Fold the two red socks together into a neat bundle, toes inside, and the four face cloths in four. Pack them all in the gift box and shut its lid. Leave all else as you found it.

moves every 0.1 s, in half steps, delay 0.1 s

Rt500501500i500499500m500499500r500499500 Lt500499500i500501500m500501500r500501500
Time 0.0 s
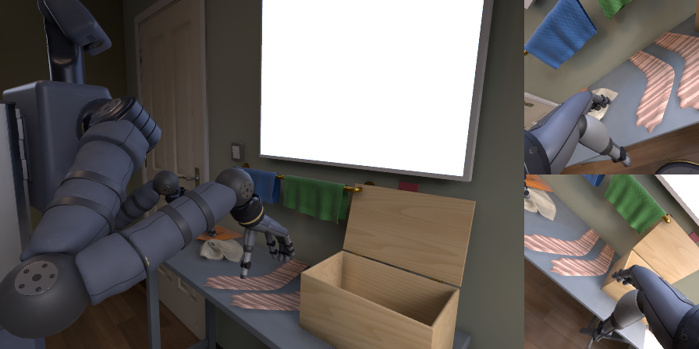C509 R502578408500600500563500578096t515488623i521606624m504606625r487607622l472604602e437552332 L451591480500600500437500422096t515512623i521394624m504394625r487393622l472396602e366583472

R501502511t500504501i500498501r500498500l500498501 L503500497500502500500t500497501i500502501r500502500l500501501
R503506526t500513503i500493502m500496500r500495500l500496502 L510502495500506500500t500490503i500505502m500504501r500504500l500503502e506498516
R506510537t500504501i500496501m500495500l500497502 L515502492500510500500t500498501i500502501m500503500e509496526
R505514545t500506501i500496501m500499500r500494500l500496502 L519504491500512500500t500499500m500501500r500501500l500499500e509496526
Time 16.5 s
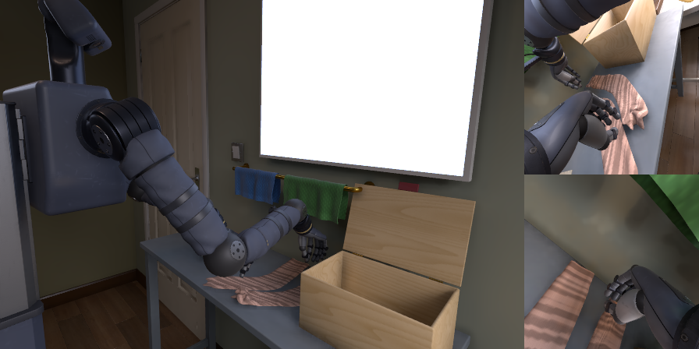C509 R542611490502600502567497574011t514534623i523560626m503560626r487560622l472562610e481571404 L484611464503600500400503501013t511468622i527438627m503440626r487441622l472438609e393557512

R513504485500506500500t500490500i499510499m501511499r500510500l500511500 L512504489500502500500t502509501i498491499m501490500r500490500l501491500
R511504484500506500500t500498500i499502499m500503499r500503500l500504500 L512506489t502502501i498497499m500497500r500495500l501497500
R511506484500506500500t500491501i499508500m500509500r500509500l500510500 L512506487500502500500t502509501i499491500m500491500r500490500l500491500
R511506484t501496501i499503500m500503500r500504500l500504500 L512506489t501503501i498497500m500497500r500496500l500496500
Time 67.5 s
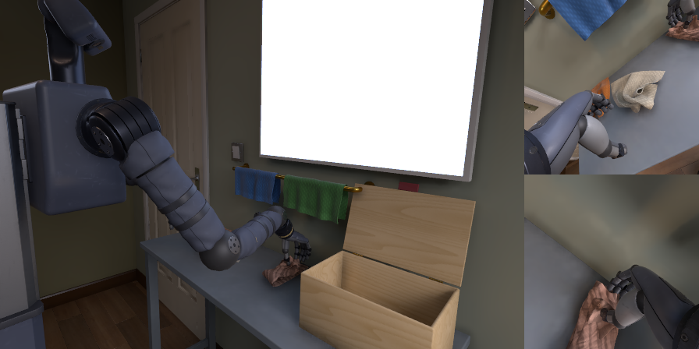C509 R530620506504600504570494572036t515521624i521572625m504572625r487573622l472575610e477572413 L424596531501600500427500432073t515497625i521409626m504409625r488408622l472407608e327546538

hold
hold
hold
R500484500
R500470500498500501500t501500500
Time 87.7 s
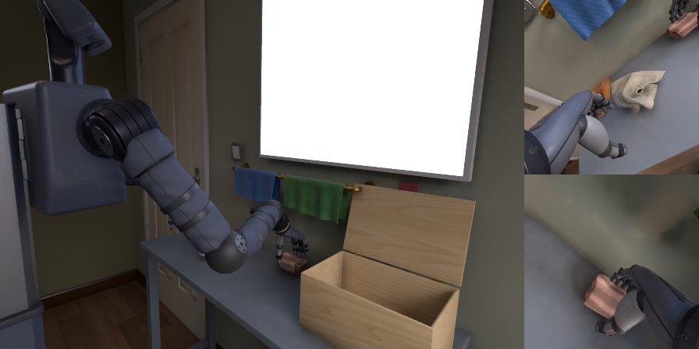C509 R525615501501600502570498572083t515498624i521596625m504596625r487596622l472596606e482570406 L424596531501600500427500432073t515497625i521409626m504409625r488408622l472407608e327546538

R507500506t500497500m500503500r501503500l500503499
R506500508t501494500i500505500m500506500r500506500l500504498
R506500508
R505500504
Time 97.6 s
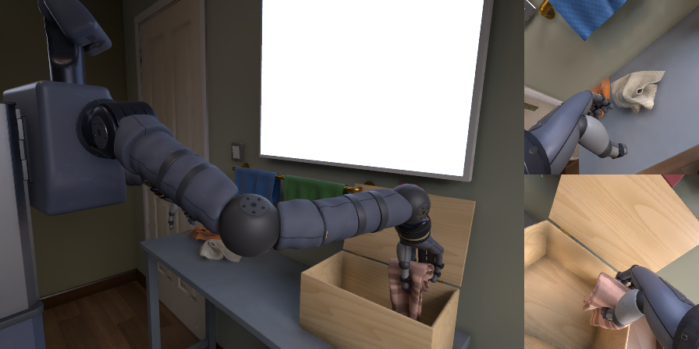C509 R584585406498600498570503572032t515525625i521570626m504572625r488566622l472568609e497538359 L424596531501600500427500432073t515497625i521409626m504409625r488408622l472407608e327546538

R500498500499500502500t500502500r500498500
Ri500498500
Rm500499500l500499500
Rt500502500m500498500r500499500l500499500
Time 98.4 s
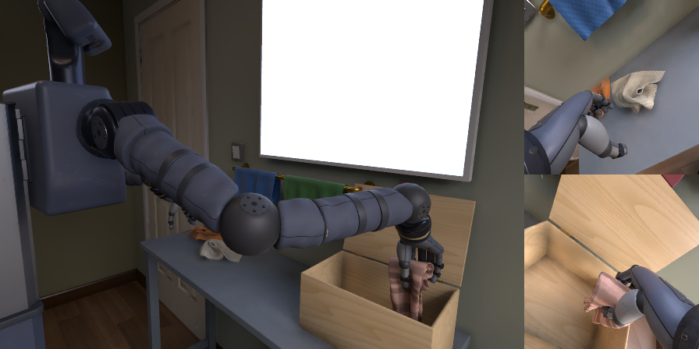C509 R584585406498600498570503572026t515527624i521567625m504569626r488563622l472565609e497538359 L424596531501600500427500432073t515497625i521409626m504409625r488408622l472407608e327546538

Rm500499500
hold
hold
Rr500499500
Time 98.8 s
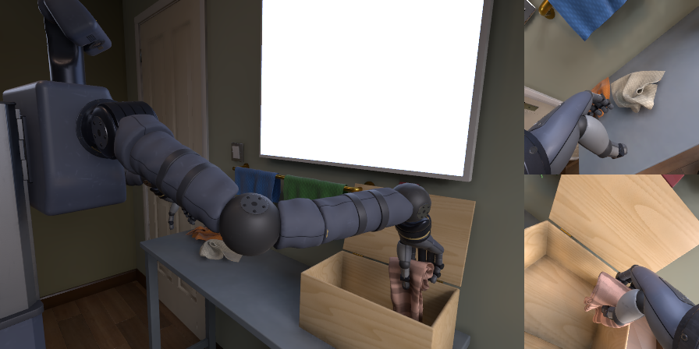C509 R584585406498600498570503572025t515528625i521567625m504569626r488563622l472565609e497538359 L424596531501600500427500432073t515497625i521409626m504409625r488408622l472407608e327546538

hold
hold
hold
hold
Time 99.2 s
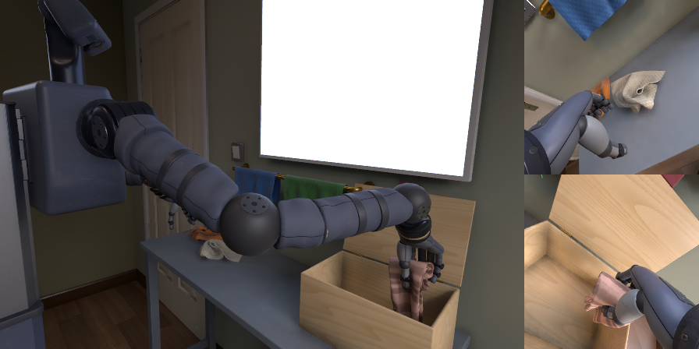C509 R584585406498600498570503572025t515528625i521567625m504568626r488562622l472565609e497538359 L424596531501600500427500432073t515497625i521409626m504409625r488408622l472407608e327546538

hold
hold
hold
hold
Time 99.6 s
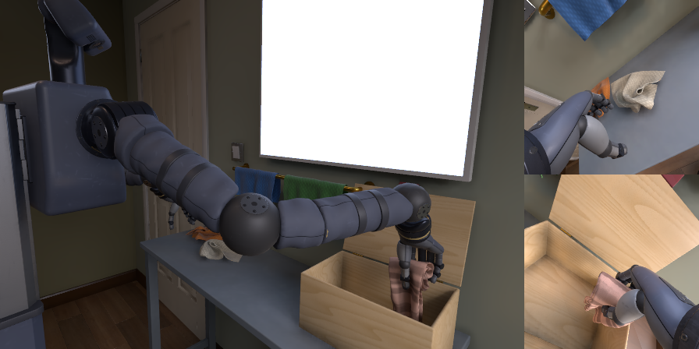C509 R584585406498600498570503572025t515528625i521567625m504568626r488562622l472565609e497538359 L424596531501600500427500432073t515497625i521409626m504409625r488408622l472407608e327546538

hold
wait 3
R500500500500502500500
R498500499500508500500
R496500499501514498500
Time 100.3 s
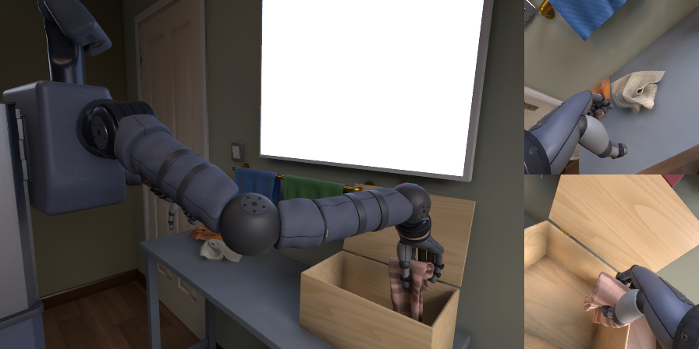C509 R584585406498600498570503571025t515528625i521567625m504568626r488562622l472565609e497538359 L424596531501600500427500432073t515497625i521409626m504409625r488408622l472407608e327546538

R496498499501520498500
R494500498502522499500
R494498498503524497500
R494500498501528498500
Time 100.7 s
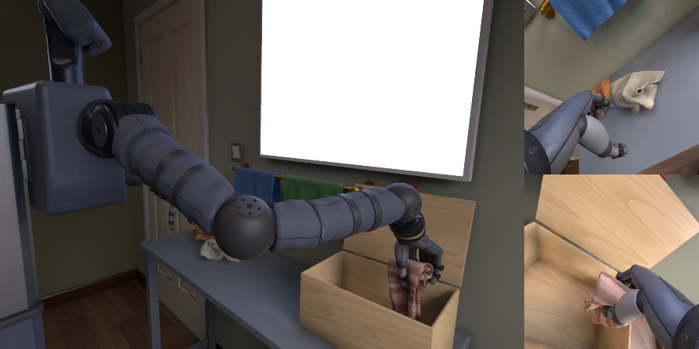C509 R583585405499600499581501559025t515528625i521567625m504568626r488562622l472565609e494539355 L424596531501600500427500432073t515497625i521409626m504409625r488408622l472407608e327546538

R494500498501530496500
R494502498501530496500
R493502496501532496500
R493500496501534496500
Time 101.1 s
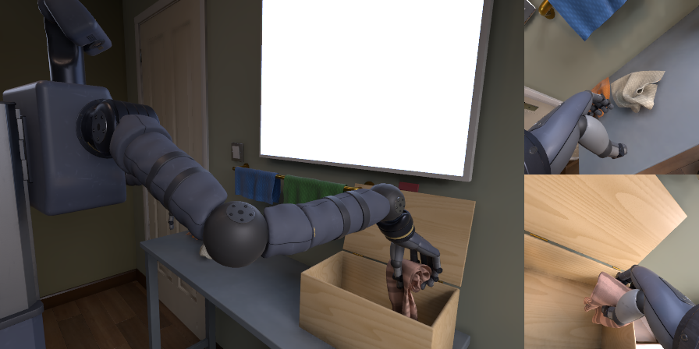C509 R582585405501600500591499542025t515528625i521567625m504568626r488562622l472565609e492540353 L424596531501600500427500432073t515497625i521409626m504409625r488408622l472407608e327546538

R495500496502536494500
R495502496502536492500
R494502498502536492500
R494500498500536494500
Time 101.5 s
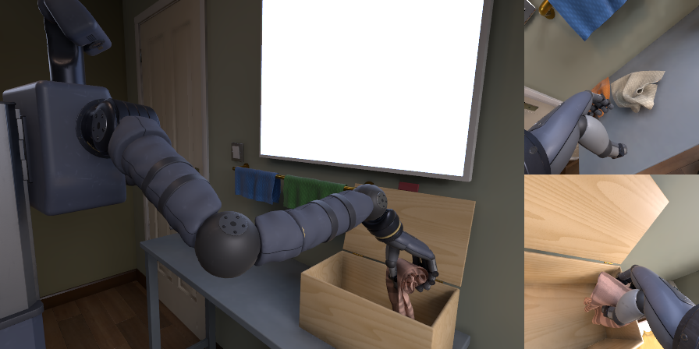C509 R581585404507600501599493512025t515528625i521567625m504568626r488562622l472565609e488546354 L424596531501600500427500432073t515497625i521409626m504409625r488408622l472407608e327546538

R495502496498536493500
R495504496498536491500
R495506496498536491500
R495510496498536491500
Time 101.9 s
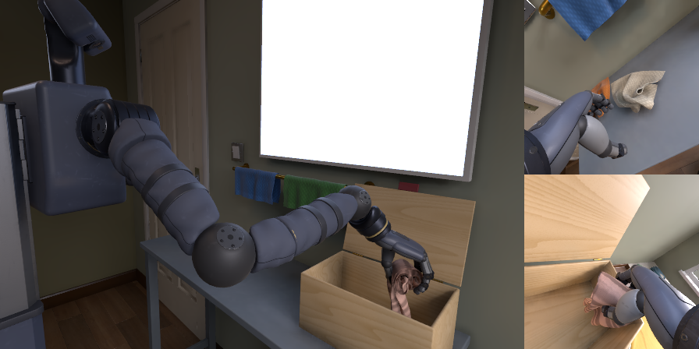C509 R581585403512599498599488488025t515528625i521567625m504568626r488562622l472565609e487550357 L424596531501600500427500432073t515497625i521409626m504409625r488408622l472407608e327546538

R499510498497534491500
R499512498495534490500e504516528
R499514496495532490500
R499514496495530490500
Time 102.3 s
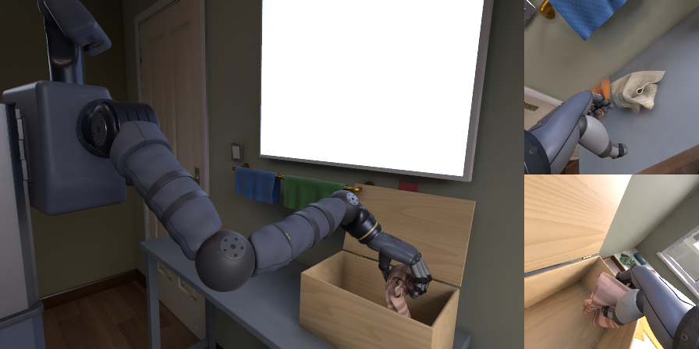C509 R580588402519598491589479460025t515528625i521567625m504568626r488562622l472565609e487555364 L424596531501600500427500432073t515497625i521409626m504409625r488408622l472407608e327546538

R499516496494528492500
R501514496494526492500
R501512498494524492500
R501512498493522494500
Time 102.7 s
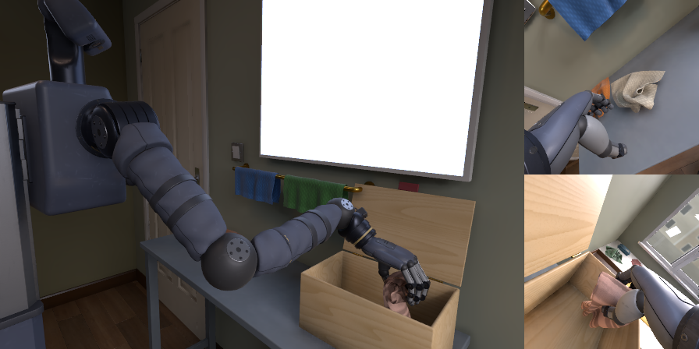C509 R581591401523596483577472443025t515528625i521567625m504568626r488562622l472565609e488559372 L424596531501600500427500432073t515497625i521409626m504409625r488408622l472407608e327546538

R501512496495518494500
R501508496495516494500
R499506498
hold
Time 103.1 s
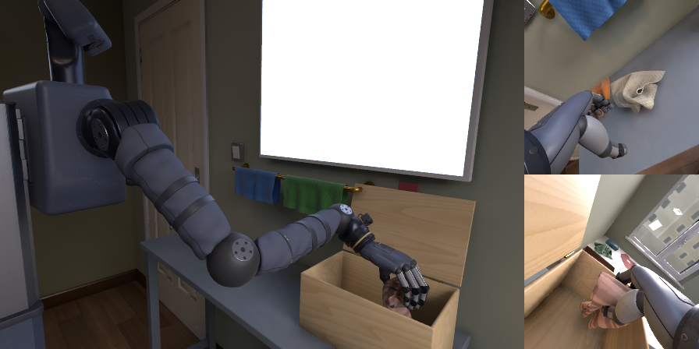C509 R581593400524594476568466434025t515528625i521567625m504568626r488562622l472565609e489560376 L424596531501600500427500432073t515497625i521409626m504409625r488408622l472407608e327546538

hold
R500498500
hold
hold
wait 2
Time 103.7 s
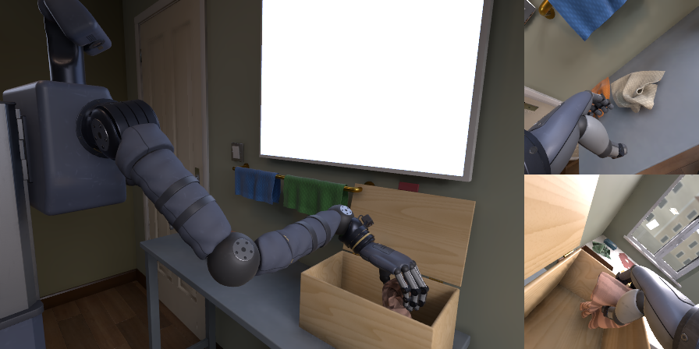C509 R581593400524594476568466435025t515528625i521567625m504568626r488562622l472565609e489560376 L424596531501600500427500432073t515497625i521409626m504409625r488408622l472407608e327546538

R499508502
R499516504
R497522503
R496524505501500498500
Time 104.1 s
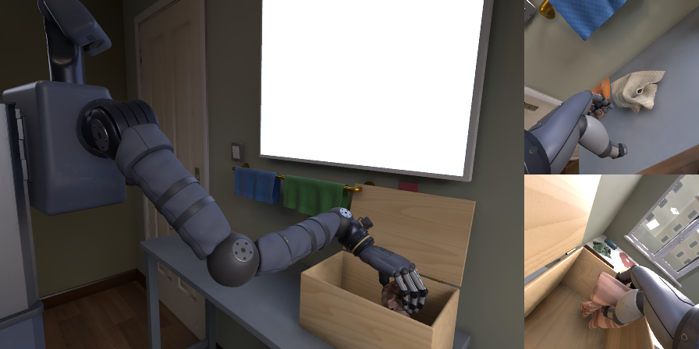C509 R581596400524594476568466435025t515528625i521567625m504568626r488562622l472565609e489561377 L424596531501600500427500432073t515497625i521409626m504409625r488408622l472407608e327546538

R493526508
R493526510502500501500
R490528514505502506500
R487528515506500508500
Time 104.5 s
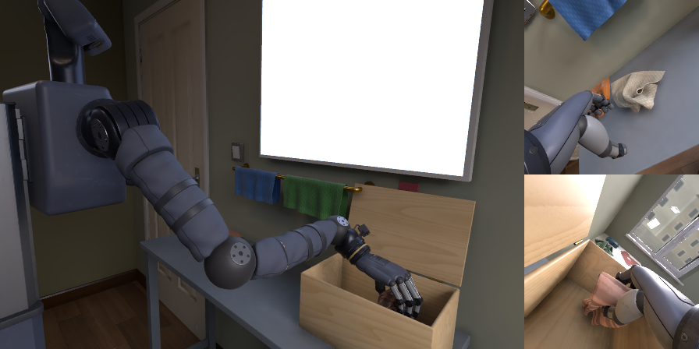C509 R579602402524594477568467434025t515528625i521567625m504568626r488562622l472565609e487563379 L424596531501600500427500432073t515497625i521409626m504409625r488408622l472407608e327546538

R485528514508500509500
R486526513510500509500
R488524513510500509500
R491524510508500509500e501500504
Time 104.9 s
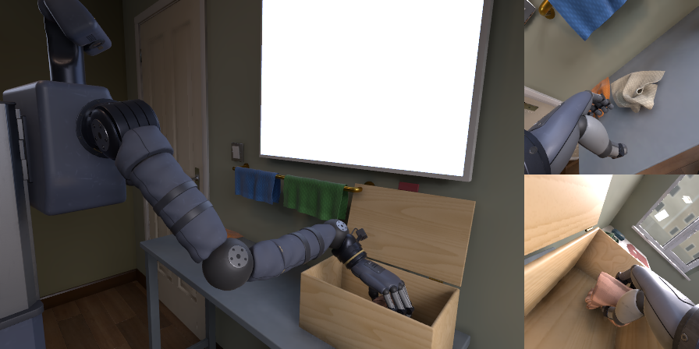C509 R576608406517597483570476432025t515528624i521567625m504568626r488562622l472565609e486565381 L424596531501600500427500432073t515497625i521409626m504409625r488408622l472407608e327546538

R493522508508500509500
R493520508510500509500
R493520508510500509500
R494516505508500509500
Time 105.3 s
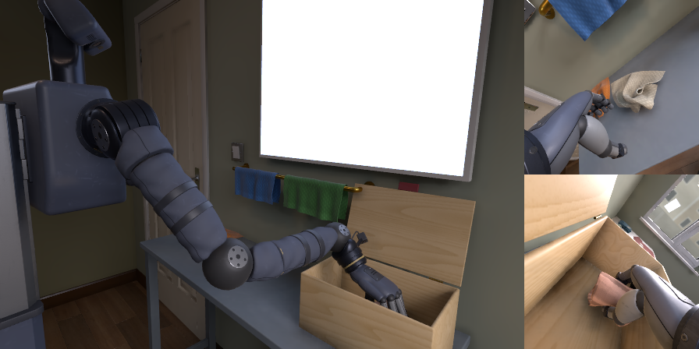C509 R574613408510599490571486431025t515528625i521567625m504568626r488562622l472565609e485565382 L424596531501600500427500432073t515497625i521409626m504409625r488408622l472407608e327546538

R497512503508500507500
R497510503507500506500
hold
hold
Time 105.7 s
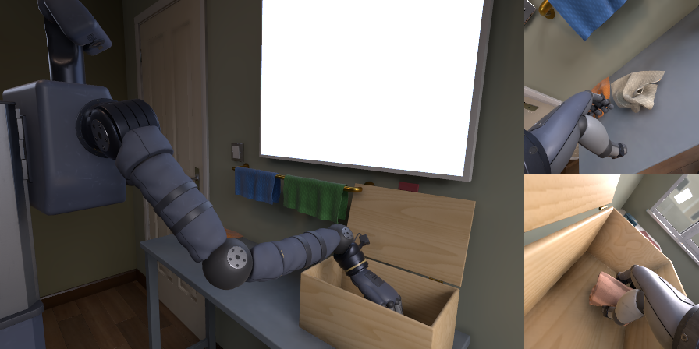C509 R573616409505600495571493430025t515528625i521567625m504568626r488562622l472565609e485565383 L424596531501600500427500432073t515497625i521409626m504409625r488408622l472407608e327546538

hold
R504498495502500501500
R509496490503500503500
R513496485505500506500
R515496484507500506500
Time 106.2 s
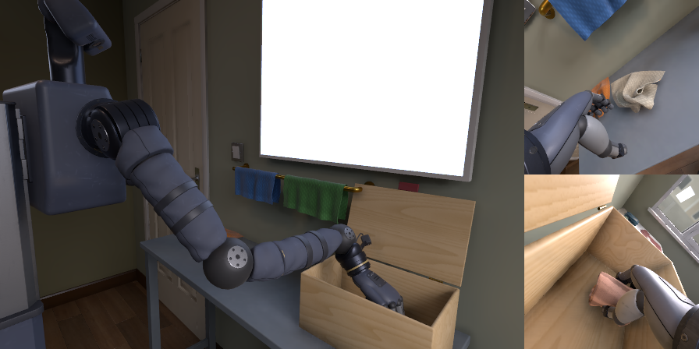C509 R574616408504600496571495430025t515528625i521567625m504568626r488562622l472565609e486565383 L424596531501600500427500432073t515497625i521409626m504409625r488408622l472407608e327546538

R516498482507500506500
R516500480505500506500
R516502480505500504500
R517504484505500504500
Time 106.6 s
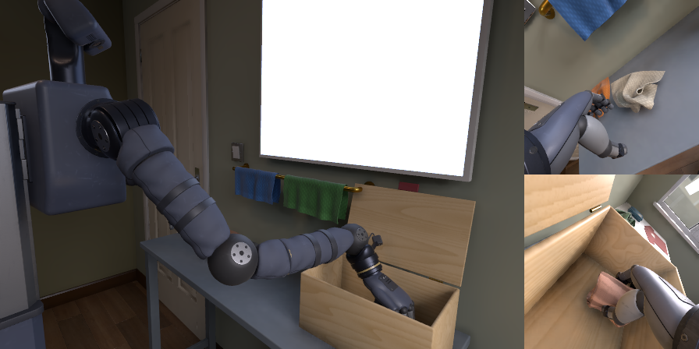C509 R577615404499600501572501430025t515528625i521567625m504568626r488562622l472565609e488563382 L424596531501600500427500432073t515497625i521409626m504409625r488408622l472407608e327546538

R517504484503500503500
R515506484503500503500
R512506487503500503500
R509506490501500502500
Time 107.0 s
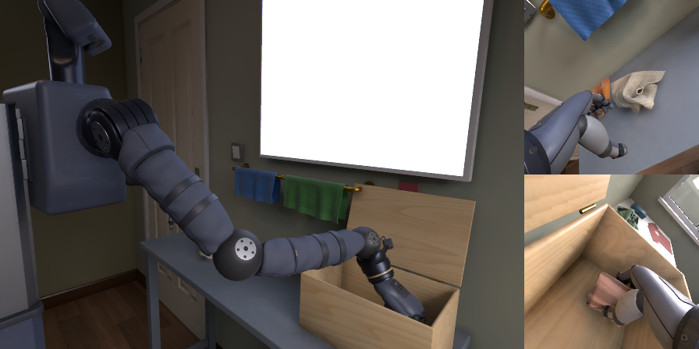C509 R581617401496600504571506430025t515528625i521567625m504568626r488562622l472565609e491561383 L424596531501600500427500432073t515497625i521409626m504409625r488408622l472407608e327546538

hold
hold
R500500500
hold
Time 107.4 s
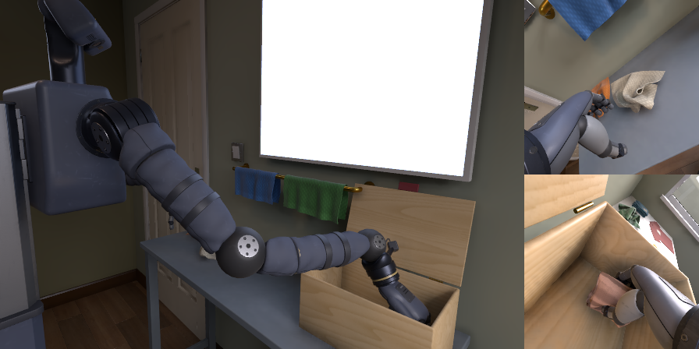C509 R582618399495600505571507430025t515528625i521567625m504568626r488562622l472565609e492560383 L424596531501600500427500432073t515497625i521409626m504409625r488408622l472407608e327546538

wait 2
R501500498
R503502497499500498500
R506502495495500494500
R506504493495500494500
R504504495497500497500
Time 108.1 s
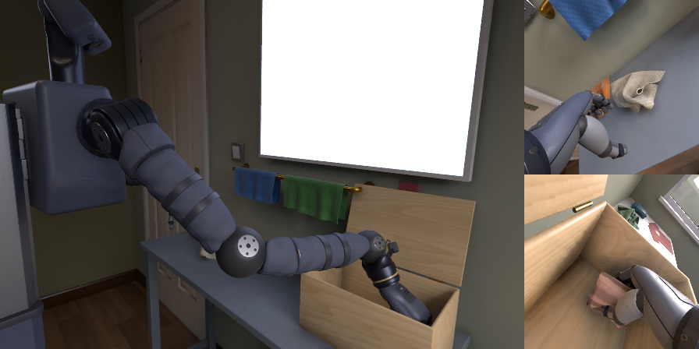C509 R583618399497600503572504430025t515528625i521567625m504568626r488562622l472565609e492560383 L424596531501600500427500432073t515497625i521409626m504409625r488408622l472407608e327546538

hold
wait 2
R500498500t501500500i500501500m500501500r500501500l500501500
R498498501t500492501i500507501m500508501r499510501l500508502
R497498503498500499500t500482500i500517500m500511500r500521501l500517501
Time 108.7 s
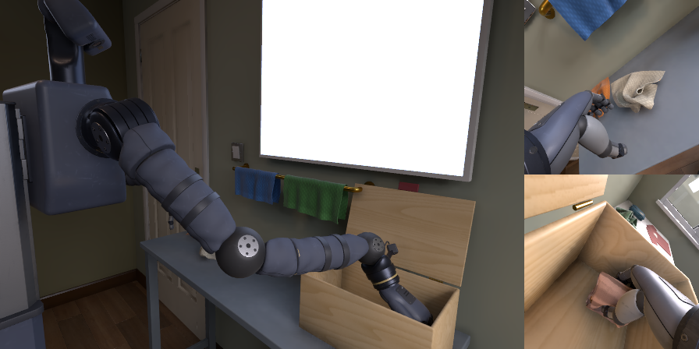C509 R583618398498600502572502430024t515528625i521567625m504568625r488562622l472565609e491560384 L424596531501600500427500432073t515497625i521409626m504409625r488408622l472407608e327546538

R497498503t500479500i500519500m500516500r500524500l499521500
R497496503m500514499l501514498
R495496503m500516499r500508499
Ri500502500m499513499l501504499
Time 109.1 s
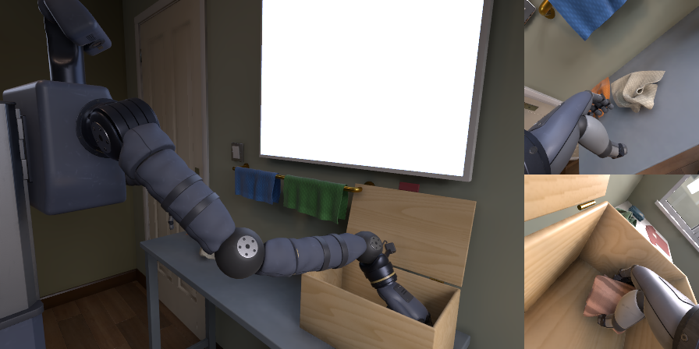C509 R583618399499600501572501430061t515508625i521586626m504582626r487586622l471587610e491560384 L424596531501600500427500432073t515497625i521409626m504409625r488408622l472407608e327546538

R498498501m499511499
R497498503
R497498503r500498500l500501500
R495498503t500505500i500498500m500497500r500496500l500498500
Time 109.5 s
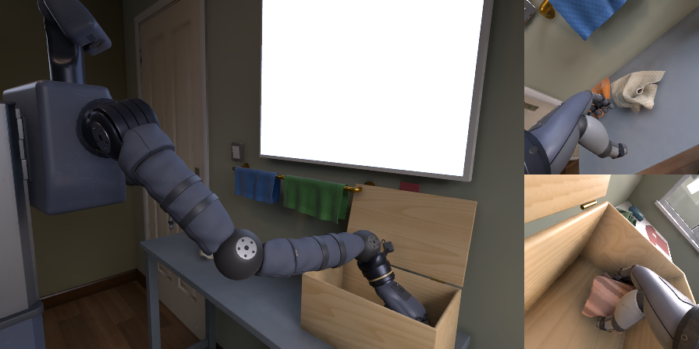C509 R582618400499600501572501430071t515505625i521588626m504594625r487589622l472589609e490561383 L424596531501600500427500432073t515497625i521409626m504409625r488408622l472407608e327546538

R494500505t500510500i500495500m501494501
R496500505m501494501
R496498505t500506500i500496500m500495501r500497500l500498500
R496498505i500497500m500495500r500495500l500496500
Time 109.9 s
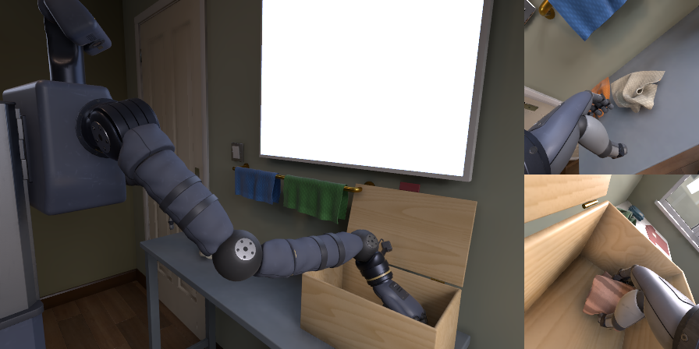C509 R581618400499600501572501430059t515513625i521584626m504590625r487585622l473587609e490561383 L424596531501600500427500432073t515497625i521409626m504409625r488408622l472407608e327546538

R494496505i500497500m500495500r500494500l500495500
R497484503r500495500l500496500
R498472501501500498500i500498500m500497500r500496500l500496500
R498460499
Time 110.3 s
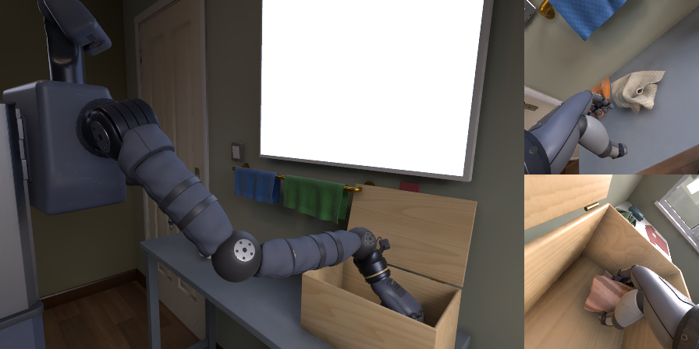C509 R580616401499600501572501430053t515515625i521581626m504585625r487579622l473581609e490562383 L424596531501600500427500432073t515497625i521409626m504409625r488408622l472407608e327546538

R498452499498500499500i500498500m500498500r500497500l500497500
R500446500m500498500e511486484
R499442502t500495500i500504500m500501500r500507500l500508500
R497440503500498500500t500490500i500509500m500507500r500513500l500513499
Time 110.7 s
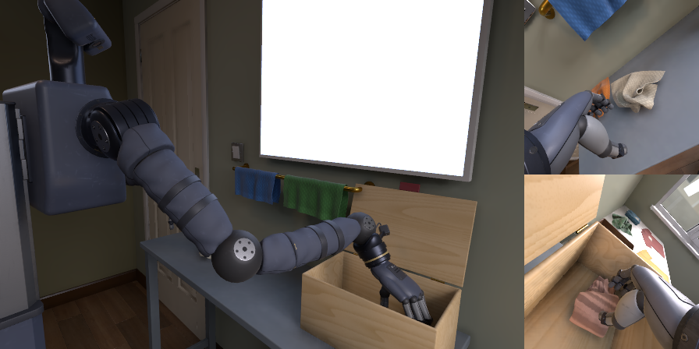C509 R580606401500600500572500430050t515515625i521579626m504582626r488576622l473578609e490560380 L424596531501600500427500432073t515497625i521409626m504409625r488408622l472407608e327546538

R494440507500496500500r500511500
R489440509500494500500r500506499
R488442511500492500500m500501500
R486448511500490500500
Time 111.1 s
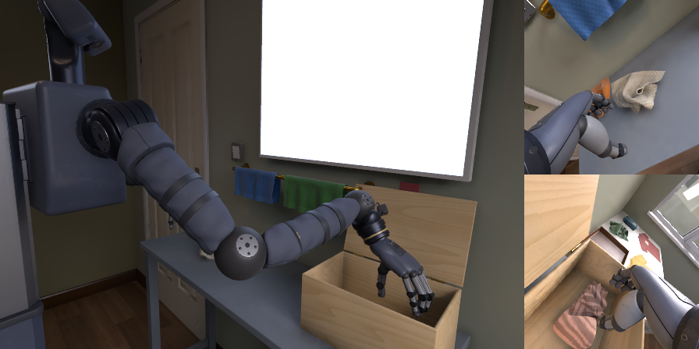C509 R578592403500600500573500432067t515506625i521588626m504589626r487588622l472591609e492557377 L424596531501600500427500432073t515497625i521409626m504409625r488408622l472407608e327546538

R486454513500490500500
R486462511500490500500
R489468509500492500500
R494482505
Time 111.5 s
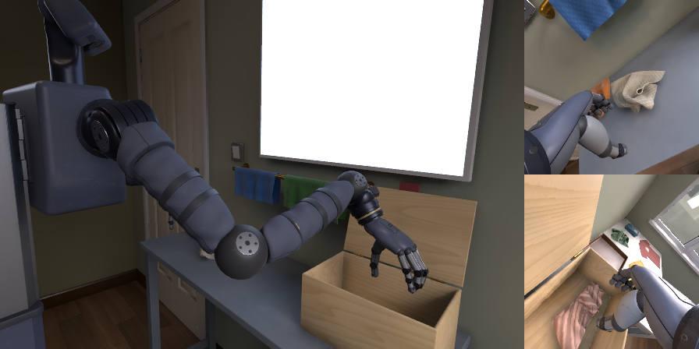C509 R575582405501600500578499438068t515505625i521588626m504589626r487589621l472591608e492556374 L424596531501600500427500432073t515497625i521409626m504409625r488408622l472407608e327546538

hold
R500500500
hold
R499502502t500499500i500501500
R493512508500502500500t500503500i500498500m500499500
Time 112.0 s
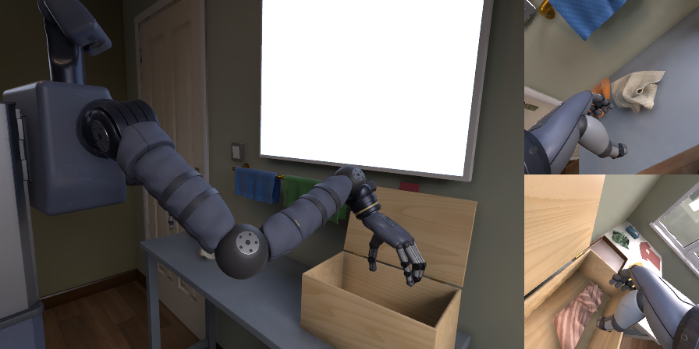C509 R575580406501600500579499439068t515505625i521588626m504589626r487589621l472591608e493555374 L424596531501600500427500432073t515497625i521409626m504409625r488408622l472407608e327546538

R487522515500506500500t500501500i500499500m500498500r500499500l500499501
R484532520498508499500t500501500m500499500
R482540524497508497500t500506500i500497500m500497500r500498500l500498501
R482546526497508497500t500500499i500500499m500499500e487518515
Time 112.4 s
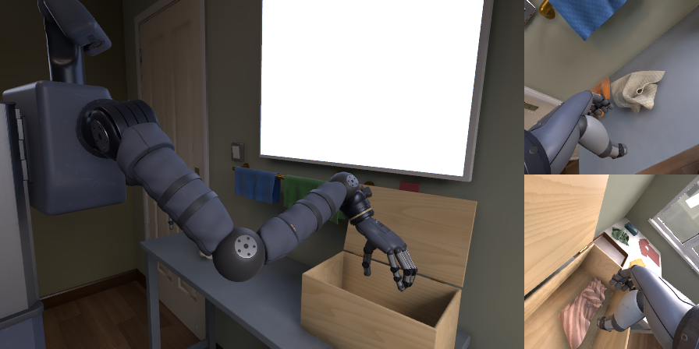C509 R572585410501600499577498436065t515507625i521587626m504587626r487588621l473589609e491558376 L424596531501600500427500432073t515497625i521409626m504409625r488408622l472407608e327546538

R482550524499508498500t500504500i500498500m500498500r500498500l500499500e487516515
R486554519499506498500t500499500i499500500
R487558515497504497500i500499500
R488558513497504497500
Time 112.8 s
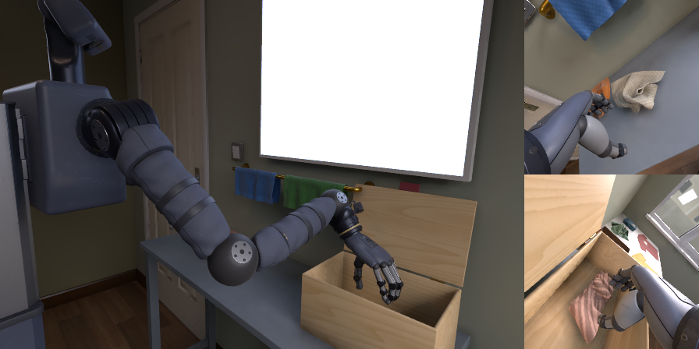C509 R569597414503600497573496432061t515509625i521585625m504585626r487586621l473587610e488562380 L424596531501600500427500432073t515497625i521409626m504409625r488408622l472407608e327546538

R491556510
R493554508499502498500
R494550505
R497542503498500499500
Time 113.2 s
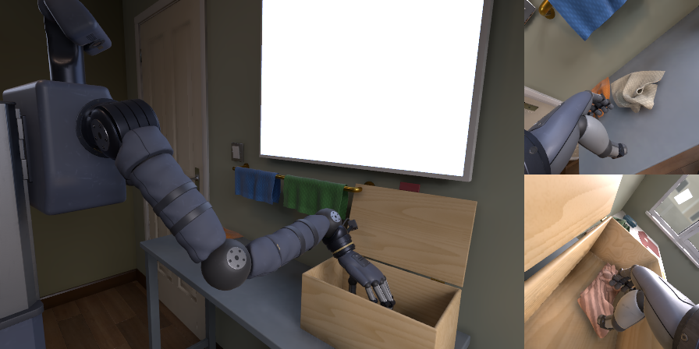C509 R567609416505600495572493431061t515509625i521585625m504585626r487586621l473588609e485566383 L424596531501600500427500432073t515497625i521409626m504409625r488408622l472407608e327546538

R499534502
R499518502499500498500
hold
hold
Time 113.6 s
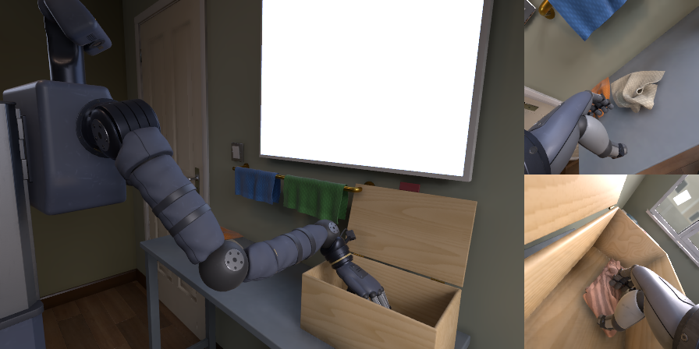C509 R567615417506600494572492431061t515509625i521585625m504585626r487586621l473588609e483568385 L424596531501600500427500432073t515497625i521409626m504409625r488408622l472407608e327546538

hold
R500500500i500499501r500499500l500499500
R498504501t500504499i500497500m500498499
R494506505t500501500i500499500m500499500
R494508505t500503500i500498500m500498500
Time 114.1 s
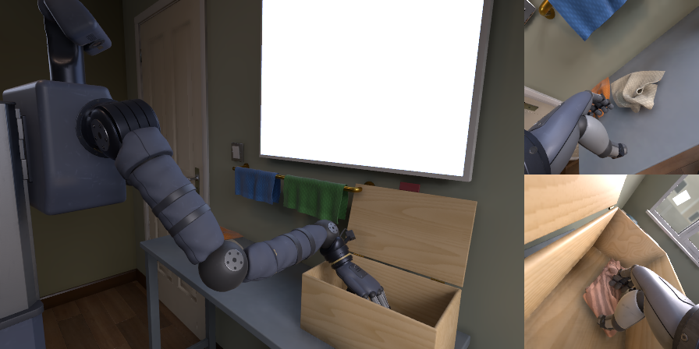C509 R566616417506600494571491431059t515510625i521584626m504585625r488585621l473587609e483568385 L424596531501600500427500432073t515497625i521409626m504409625r488408622l472407608e327546538

R497510503t500498500i500501500m500500501
R498512501t500499500
R498510501m500501500
R500510500
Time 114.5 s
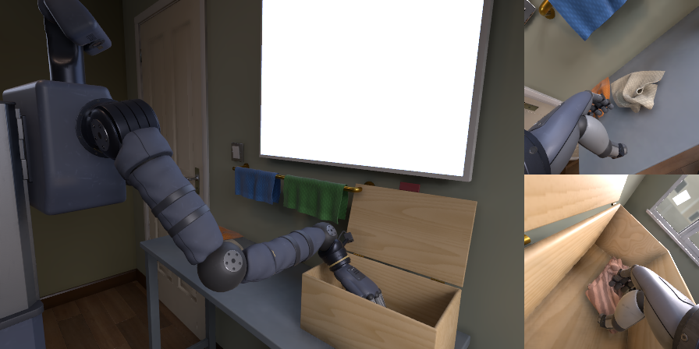C509 R566618418506600494571491431058t515510624i521583625m504584626r488585621l473586609e482568386 L424596531501600500427500432073t515497625i521409626m504409625r488408622l472407608e327546538

R500512500
R500510500
R500506500
hold
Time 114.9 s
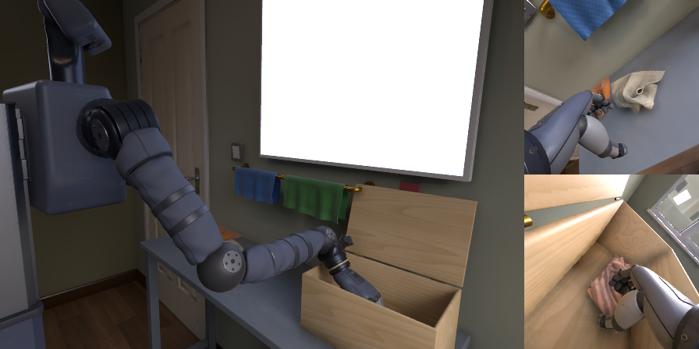C509 R566620418506600494571491431059t515510624i521584625m504584626r488585621l473586609e482569386 L424596531501600500427500432073t515497625i521409626m504409625r488408622l472407608e327546538

hold
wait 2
R500502500
R500504500
hold
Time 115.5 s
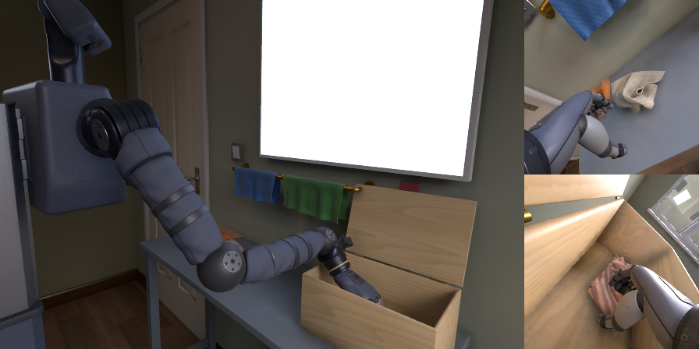C509 R566621418506600494571491431059t515510624i521584625m504584626r488585621l473586609e482569386 L424596531501600500427500432073t515497625i521409626m504409625r488408622l472407608e327546538

hold
R500502500
hold
R500502500m500499500
R500504500t500503500i500499500r500493500l500494500
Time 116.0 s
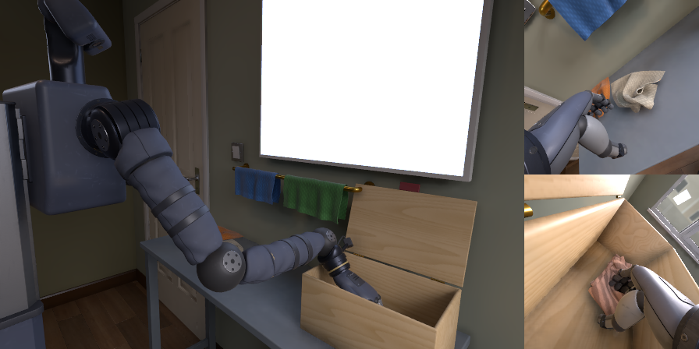C509 R566621418506600494571491431059t515510624i521584625m504584625r488585621l473586609e482569387 L424596531501600500427500432073t515497625i521409626m504409625r488408622l472407608e327546538

Rt500509500i500495500m500497500
Rt500504500i500498500m500499500
R500504500t500510499i500494500m500496500r500497500l500497500
Rt500501500i500499500m500499500l500499500
